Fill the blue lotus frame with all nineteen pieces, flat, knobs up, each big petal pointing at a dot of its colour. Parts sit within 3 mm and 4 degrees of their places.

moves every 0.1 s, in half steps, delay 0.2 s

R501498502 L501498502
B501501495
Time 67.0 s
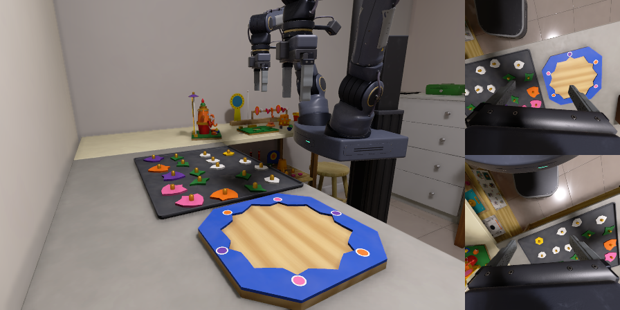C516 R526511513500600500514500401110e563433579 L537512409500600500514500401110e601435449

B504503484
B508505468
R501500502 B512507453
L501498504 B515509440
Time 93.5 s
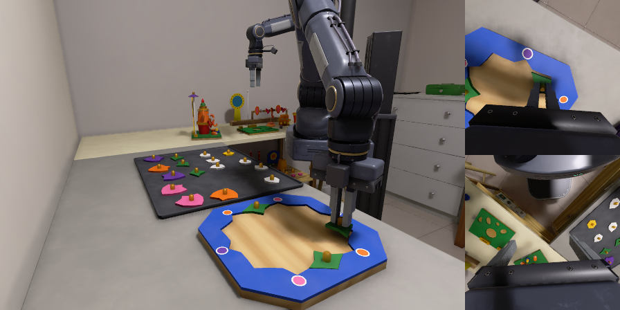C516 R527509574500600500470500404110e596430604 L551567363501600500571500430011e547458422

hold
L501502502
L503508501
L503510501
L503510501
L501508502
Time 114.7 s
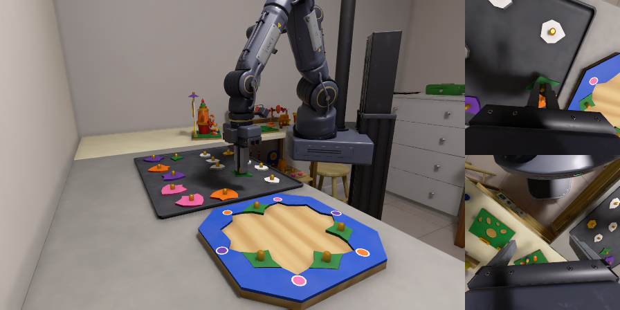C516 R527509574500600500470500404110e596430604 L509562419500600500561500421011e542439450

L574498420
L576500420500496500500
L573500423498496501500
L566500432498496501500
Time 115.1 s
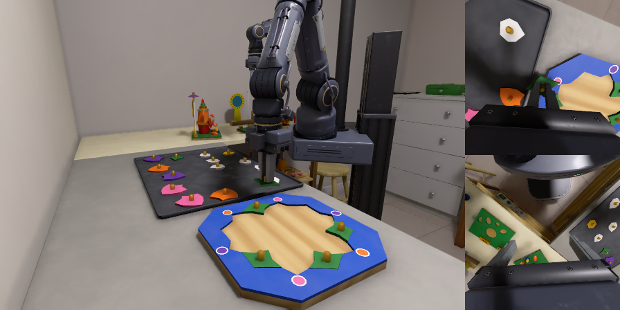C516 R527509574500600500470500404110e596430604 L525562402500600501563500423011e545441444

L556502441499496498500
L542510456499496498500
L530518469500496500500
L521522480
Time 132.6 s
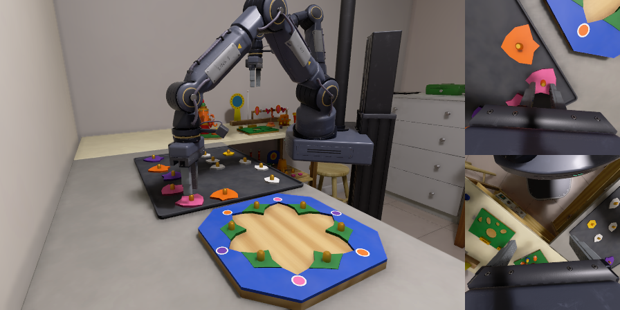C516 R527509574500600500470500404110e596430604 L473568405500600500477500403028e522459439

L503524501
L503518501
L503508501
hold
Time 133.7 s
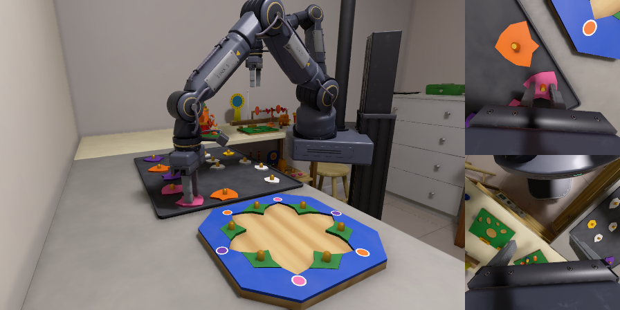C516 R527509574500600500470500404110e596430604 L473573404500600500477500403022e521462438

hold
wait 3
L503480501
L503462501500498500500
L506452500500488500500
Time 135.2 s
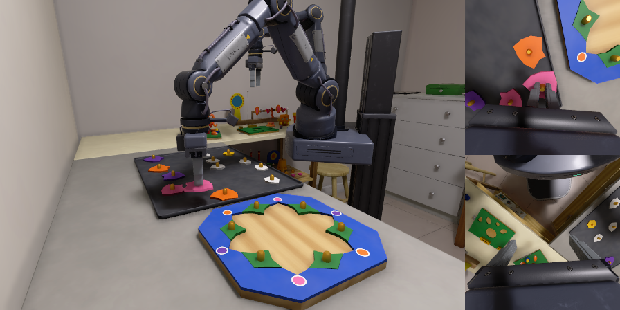C516 R527509574500600500470500404110e596430604 L479562402500600500512500401011e526454441

L537496490500462500500
L537498490500462500500
L536498488498462501500
L538498487498462501500
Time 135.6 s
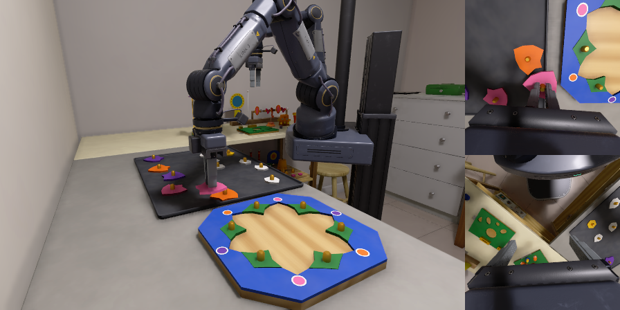C516 R527509574500600500470500404110e596430604 L488562399500600500544500410011e529452441

L538496487500462500500
L538498487500462500500
L536498488500462500500
L539498489500462500500
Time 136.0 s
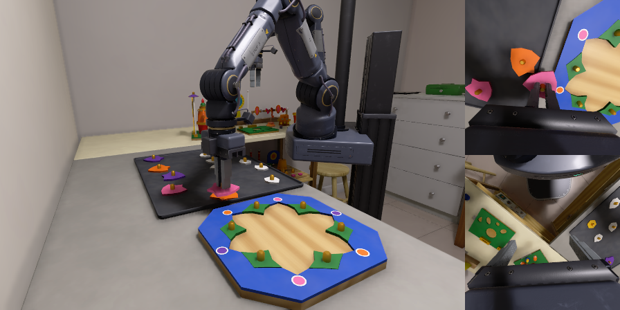C516 R527509574500600500470500404110e596430604 L495562396500600500567500426011e531450441

L539496489500462500500
L539498489500462500500
L536498488500462500500
L538498487500462500500
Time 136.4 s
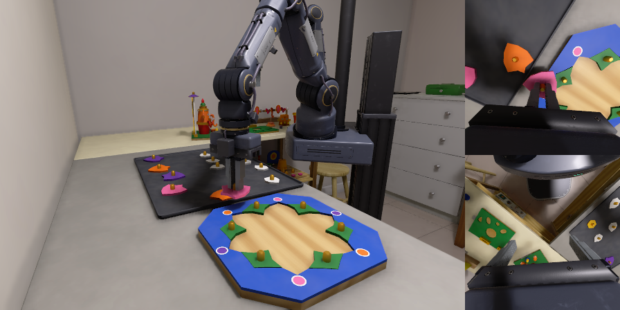C516 R526509574500600500470500404110e596430604 L502562393500600500583500445011e533449441

L538498487500462500500
L538498487500462500500
L538498487500462500500
L537498490500462500500
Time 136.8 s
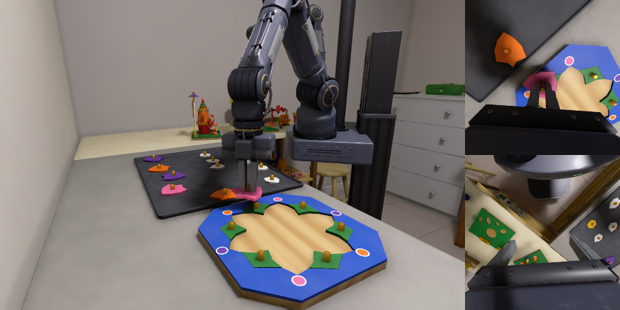C516 R526509574500600500470500404110e596430604 L511562390500600500596500474011e534448441

L537498490501462502500
L538498487500462500500
L538498487500462500500
L533500491500462500500
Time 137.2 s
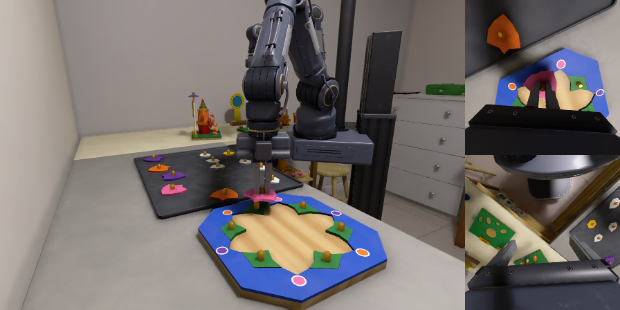C516 R526509574500600500470500404110e596430604 L518562387500600501600500502011e536448440

L529502492500462500500
L521510493500466500500
L517516494500470500500
L512520498498476501500
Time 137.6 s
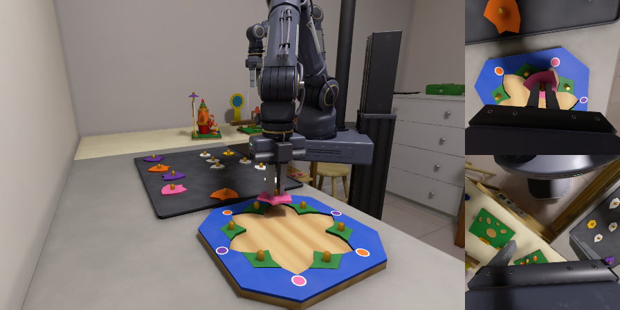C516 R527509574500600500470500404110e596430604 L524562385500600501596500526011e536449440

L509520501500484500500
hold
hold
L501498502498500501500
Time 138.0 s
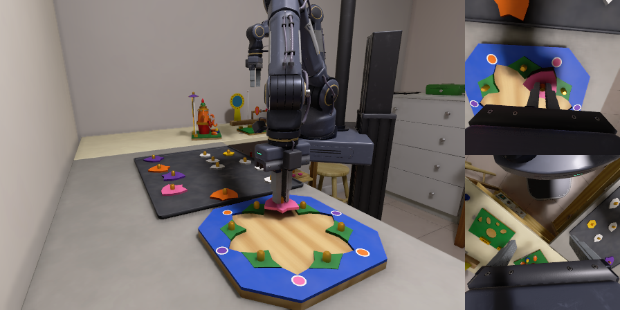C516 R527509574500600500470500404110e596430604 L526567384500600500590500543011e534451438

hold
hold
hold
L503502501
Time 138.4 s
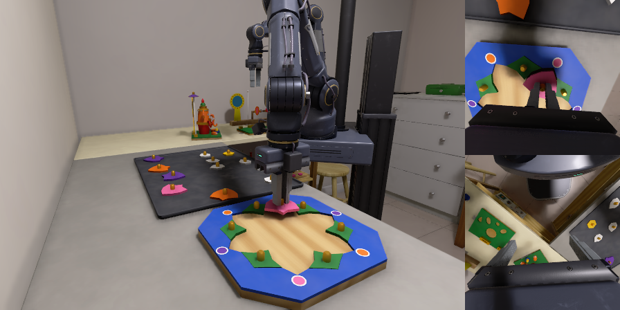C516 R527509574500600500470500404110e596430604 L526567384500600500590500544011e534451438

L500508500
L500510500498500501500
L501510502
L503508501
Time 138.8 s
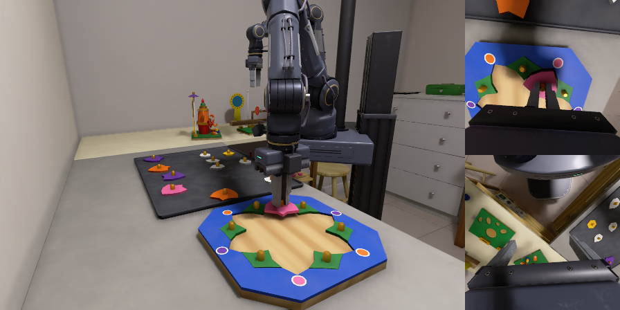C516 R526509574500600500470500404110e596430604 L526569384500600500590500544011e533452437

L503506503
L502502506
L503500509
L503498509
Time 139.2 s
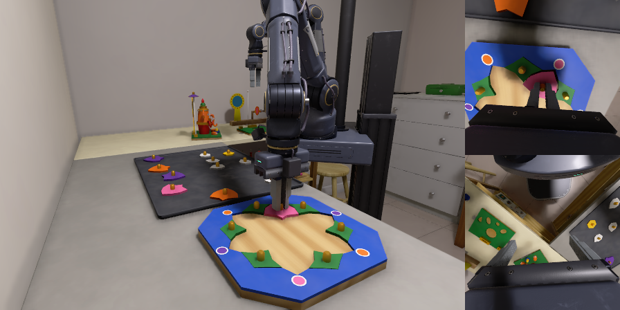C516 R527509574500600500470500404110e596430604 L526571385500600499590501544011e532453437

hold
hold
L501500504500500500517
hold
hold
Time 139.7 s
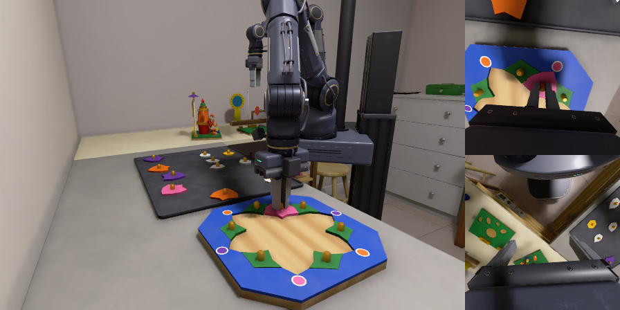C516 R527509574500600500470500404110e596430604 L526571386500600499590501544011e533452437

hold
hold
hold
L503484501
L501472502
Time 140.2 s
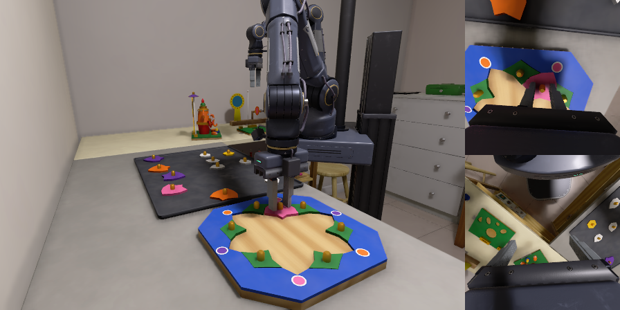C516 R527509574500600500470500404110e596430604 L526571386500600499590501544028e532452437

L492466509
L482470516
L470476529502498499500
L456484540
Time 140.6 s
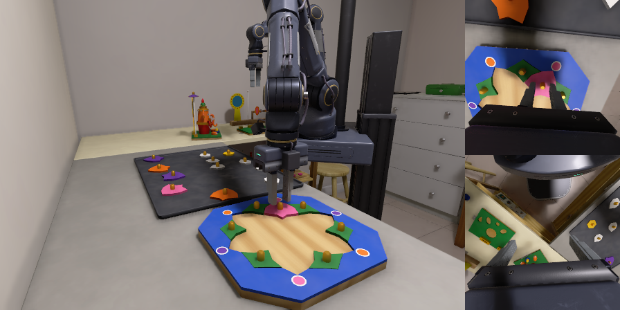C516 R527509574500600500470500404110e596430604 L525566387500600499590501544028e534450439

L443490549
L435494558
L430498561500498500500
L430498561
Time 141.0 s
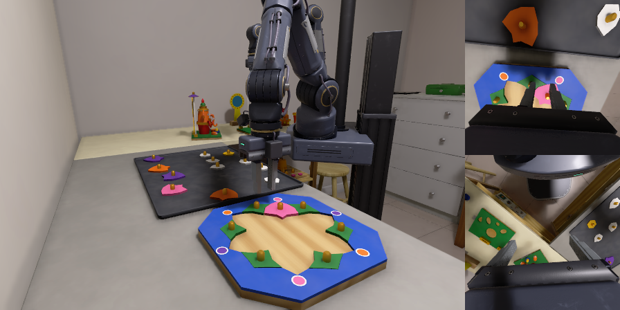C516 R527509574500600500470500404110e596430604 L514563396500600500589500545028e532446447

L437500553
L446504548
L461510536
L473514526
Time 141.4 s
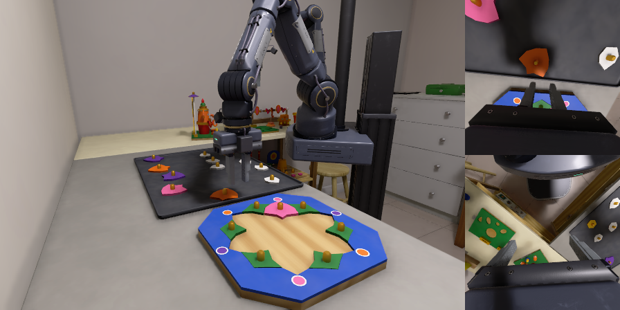C516 R526509574500600500470500404110e596430604 L500563408500600500589500546028e527446453

L482518516501498502500
L491518510
L499510503
hold
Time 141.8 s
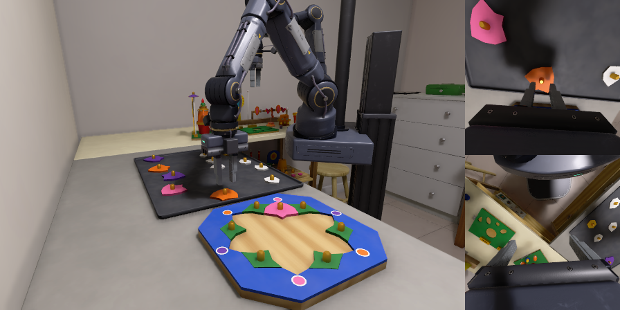C516 R527509574500600500470500404110e596430604 L494566413500600500589500546028e524448454

hold
L501512502
L500524500
L502524499
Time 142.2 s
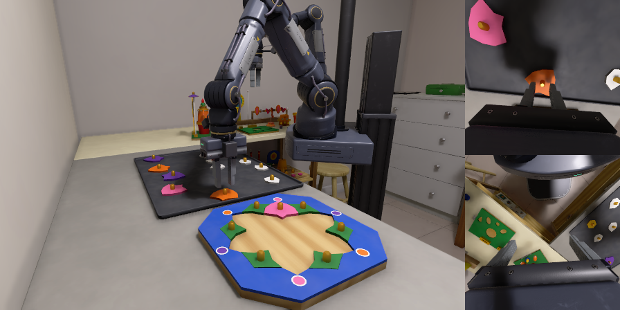C516 R527509574500600500470500404110e596430604 L494568413500600500589500546028e523449454

L504518499
L503508501
hold
hold
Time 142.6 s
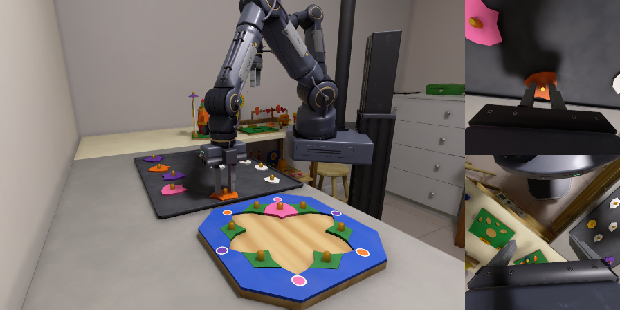C516 R526509574500600500470500404110e596430604 L494573413500600500589500546028e520452452

L503498501500500500472
hold
hold
hold
hold
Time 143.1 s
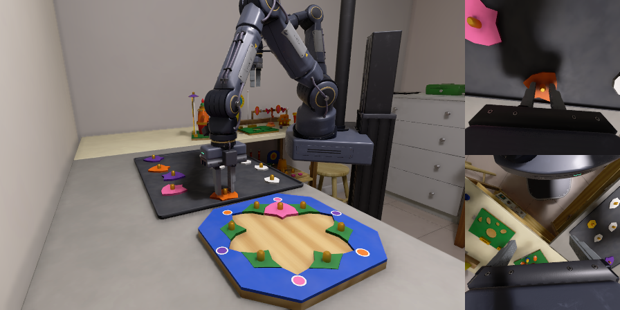C516 R527509574500600500470500404110e596430604 L494573413500600500589500546013e520452452

hold
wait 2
L503480501
L502462499500502500500
L505454496500510500500
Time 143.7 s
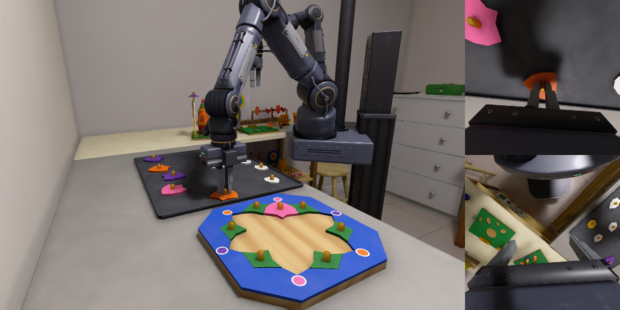C516 R526509574500600500470500404110e596430604 L494573413500600500589500546011e520452452

L511456490500520500500
L517466482500530500500
L525478473500534500500
L531488466500538500500
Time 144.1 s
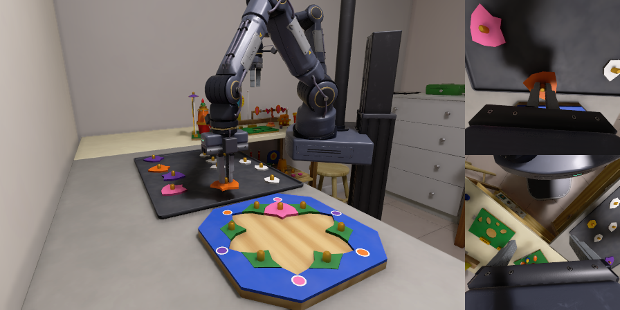C516 R527509574500600500470500404110e596430604 L495563411500600500594500534011e527447453

L535494461500536500500
L537496458500536500500
L537496458500536500500
L537498460498538501500
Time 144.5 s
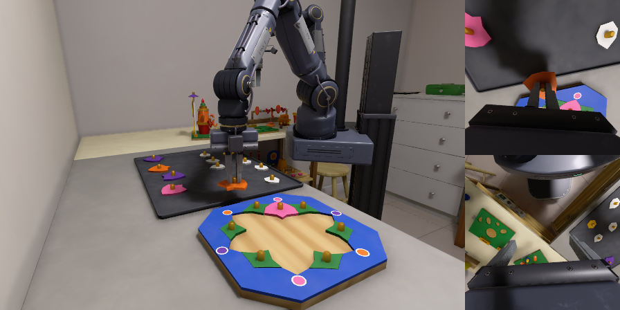C516 R527509574500600500470500404110e596430604 L502562402500600500600500508011e531446448

L537498458498538501500
L537498458500536500500
L537498460500536500500
L537498460500536500500
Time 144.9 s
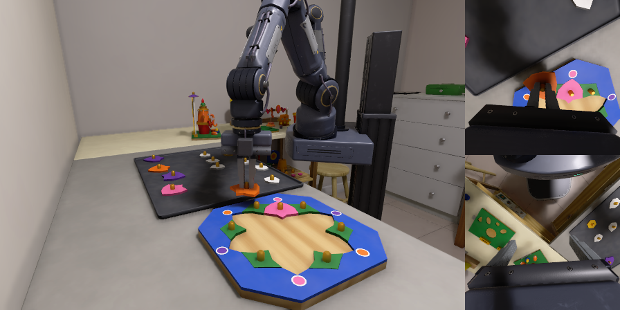C516 R526509574500600500470500404110e596430604 L509562393500600500598500480011e534447443

L537498458500536500500
L537500458500538500500
L537498460498538501500
L537496460498538501500
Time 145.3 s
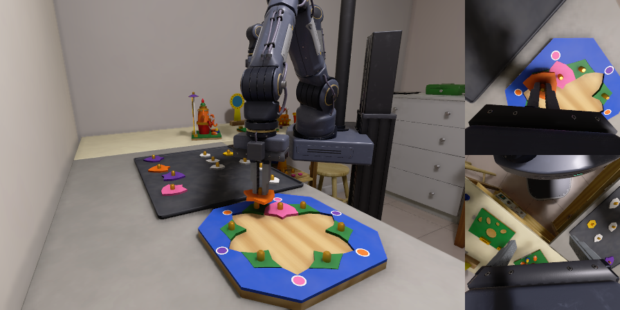C516 R526509574500600500470500404110e596430604 L517562384500600500589500454011e537449437

L537496460500536500500
L537498458500536500500
L537500458500538500500
L537498460500538500500
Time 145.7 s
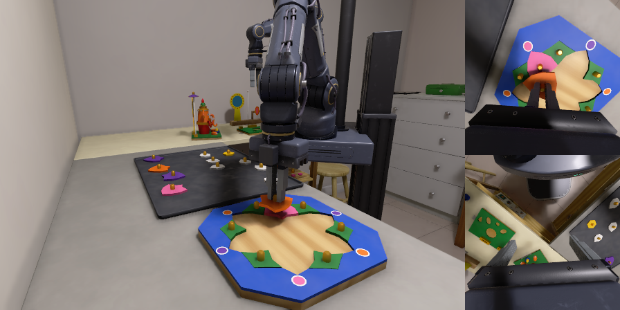C516 R527509574500600500470500404110e596430604 L524562375500600500573500432011e540452432

L537498458500538500500
L537498460498536501500
L537498458498536501500
L537498458500538500500
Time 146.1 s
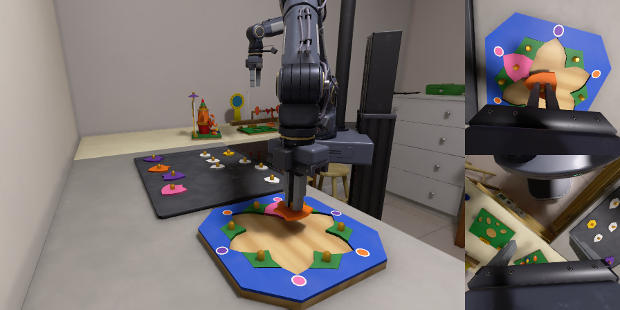C516 R527509574500600500470500404110e596430604 L531562366500600500552500415011e543455427

L535498461500538500500
L533502466500536500500
L528504470498536501500
L521510476500534500500
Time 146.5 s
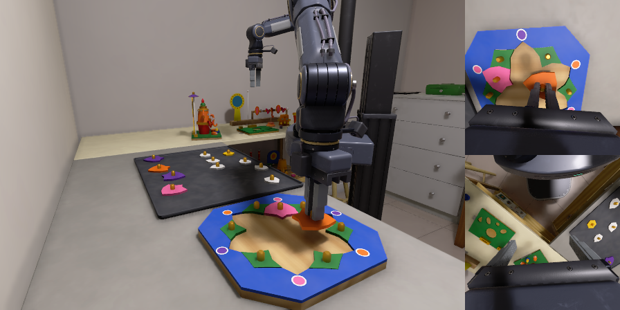C516 R527509574500600500470500404110e596430604 L538562359500600500530500405011e546458423

L516514484500530500500
L511520490500522500500
L507518496498514501500
L504512499
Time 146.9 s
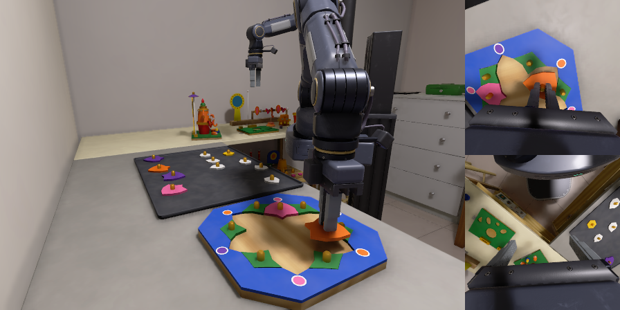C516 R527509574500600500470500404110e596430604 L542565354500600501507501400011e549462419

hold
L501498502500500500500
hold
hold
L503502501
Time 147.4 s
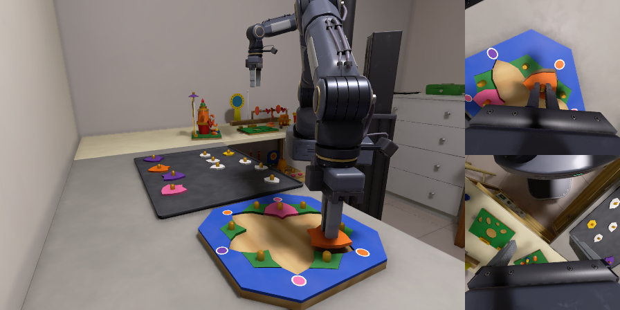C516 R527509574500600500470500404110e596430604 L542567353500600500503500400011e549463417

L503508501
L503510501
L500510500
L502508499
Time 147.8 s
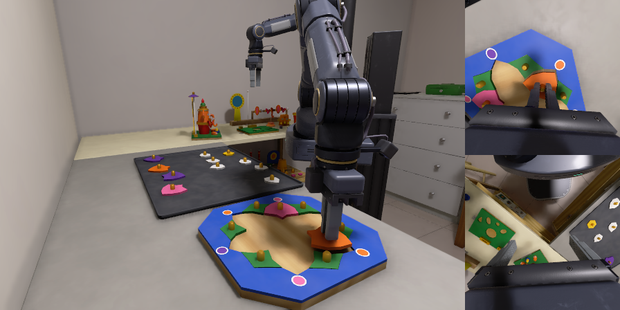C516 R527509574500600500470500404110e596430604 L542569353500600500503500400011e549464417

L503506501
L504502501
L508500497
L509500497
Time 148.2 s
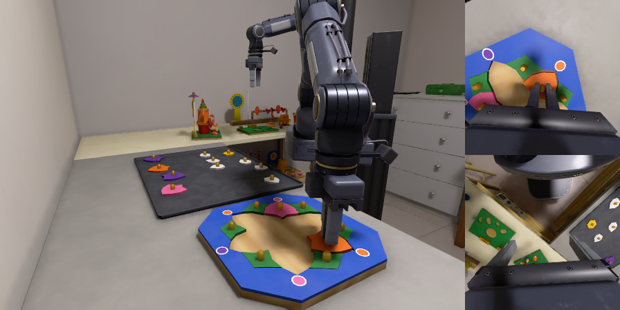C516 R527509574500600500470500404110e596430604 L543570353500600500503500400011e549465416

hold
hold
L503498501500500500517
hold
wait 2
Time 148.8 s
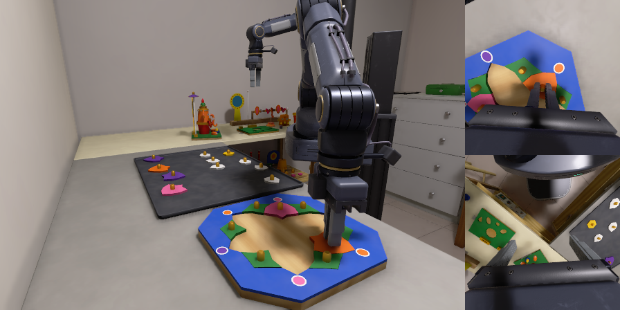C516 R527509574500600500470500404110e596430604 L543571353500600500503500400011e550466416

hold
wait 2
L500498500
hold
hold
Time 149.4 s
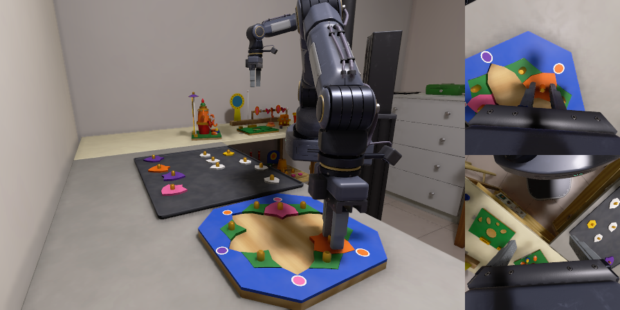C516 R527509574500600500470500404110e596430604 L544571353500600500503500400028e550466416

L501486502
L499474504
L491466511500496500500
L479470520500492500500
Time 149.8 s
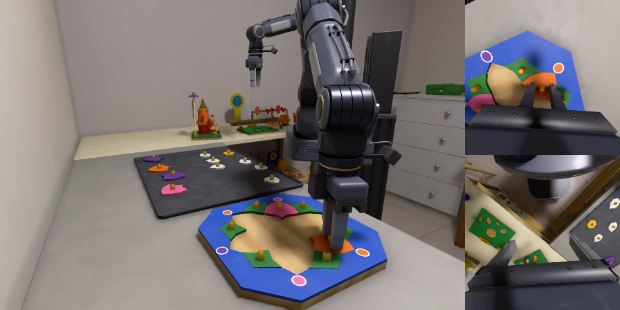C516 R527509574500600500470500404110e596430604 L543569352500600500503500400028e550464416

L460476532500488500500
L444484546500486500500
L425490561500486500500
L417494568500486500500
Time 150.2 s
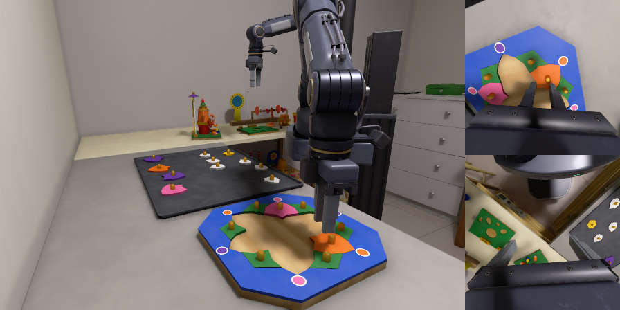C516 R527509574500600500470500404110e596430604 L537564358500600500509500400028e547459422

L411496574500486500500
L411498574500486500500
L414498571500486500500
L414498571500486500500
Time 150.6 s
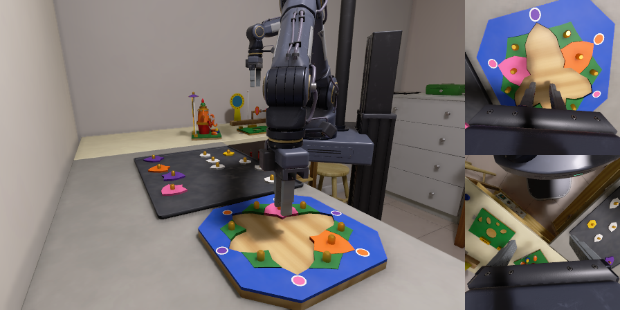C516 R527509574500600500470500404110e596430604 L522563370500600500518500402028e542455428

L413498574500486500500
L412498572500486500500
L411498574503486501500
L413498574501486502500
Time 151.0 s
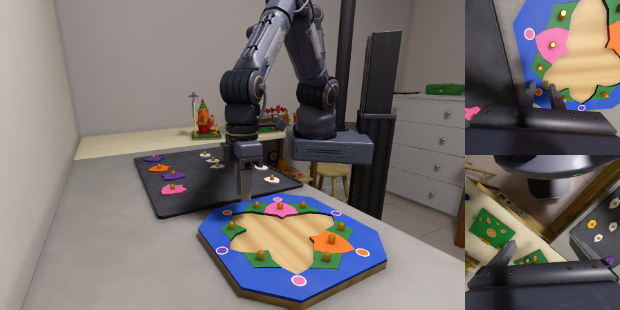C516 R526509574500600500470500404110e596430604 L501563387500600500530499405028e533452437

L413498574500484500500
L414498571500484500500
L412498572501486502500
L414498571501486502500
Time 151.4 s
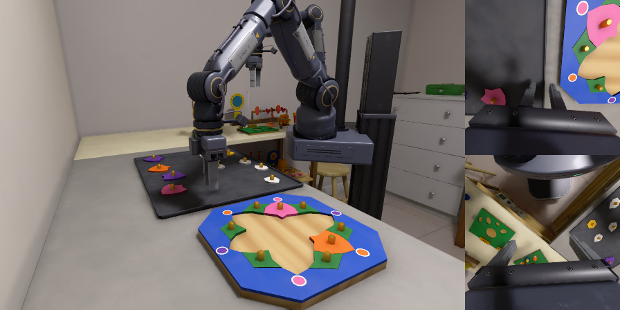C516 R526509574500600500470500404110e596430604 L484563401500600500539500408028e527453442

L424500563500486500500
L434502556500486500500
L449508544500488500500
L464514531501488502500
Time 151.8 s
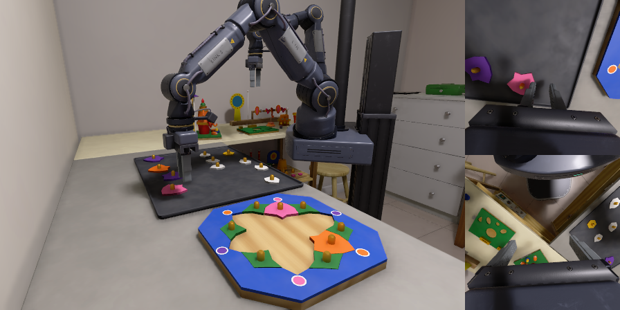C516 R526509574500600500470500404110e596430604 L466563415500600500548500412028e518456449

L480518517501492502500
L491518510500494500500
L496510506
hold
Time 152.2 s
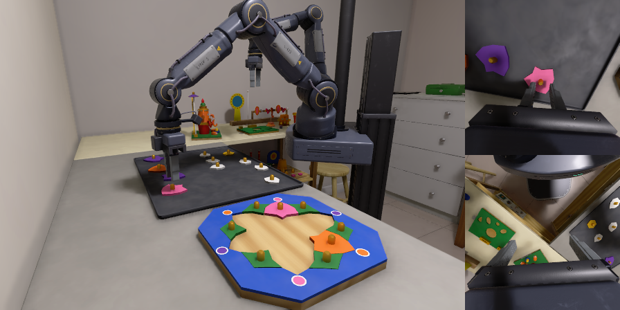C516 R526509574500600500470500404110e596430604 L457566422500600500555500417028e512460452

L503498501
hold
hold
hold
L503510501
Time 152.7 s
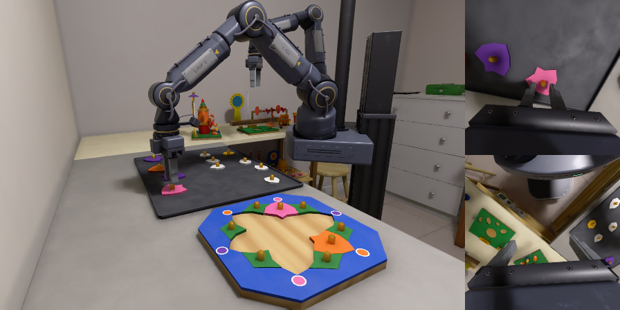C516 R527509574500600500470500404110e596430604 L456568423501600500557500418028e511462453

L503524501
L503526501
L503516501
L503506501499500503500
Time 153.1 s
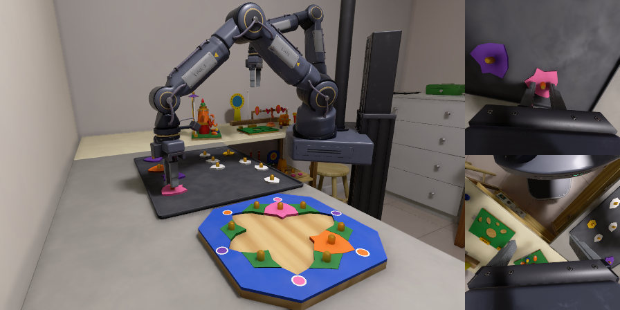C516 R526509574500600500470500404110e596430604 L456572423501600500556500417028e510464452

hold
hold
L502498499500500500472
hold
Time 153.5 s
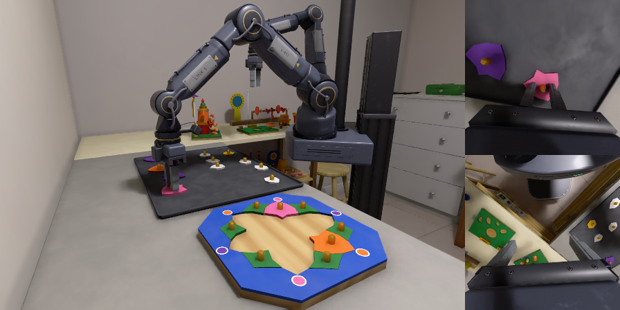C516 R527509574500600500470500404110e596430604 L456573423500600500556500417028e509464452

L503498501
hold
hold
hold
hold
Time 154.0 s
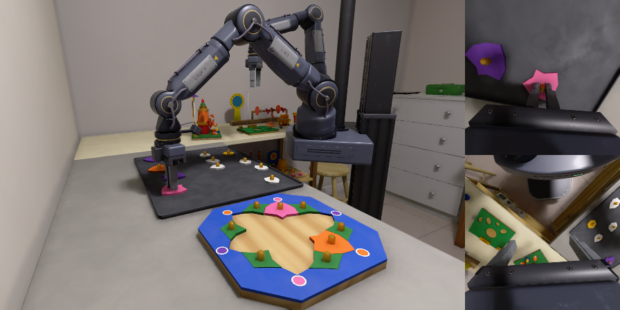C516 R527509574500600500470500404110e596430604 L457573423500600500556500417011e509464452

hold
L503478501
L504460499
L509452490500496500500
L521458480500492500500
L534466463500488500500
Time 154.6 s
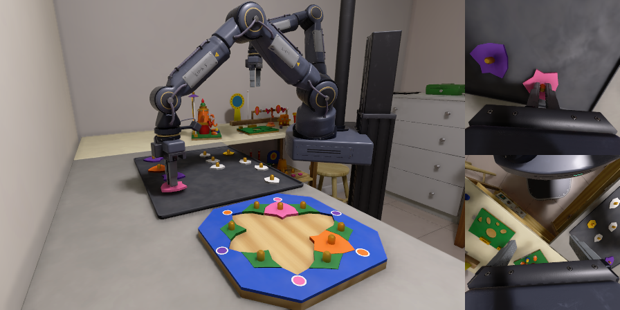C516 R527509574500600500470500404110e596430604 L457568422500600500557500418011e512461452

L547478451500488500500
L559488436500488500500
L566492427500486500500
L574496418500486500500
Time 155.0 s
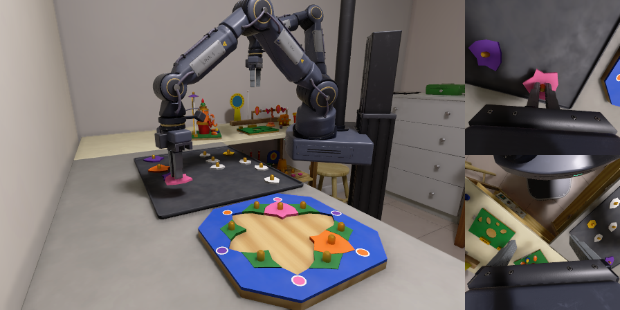C516 R527509574500600500470500404110e596430604 L463563415500600500562500422011e516457450

L574496418500486500500
L571498421500488500500
L572498419499488498500
L573498421500486500500
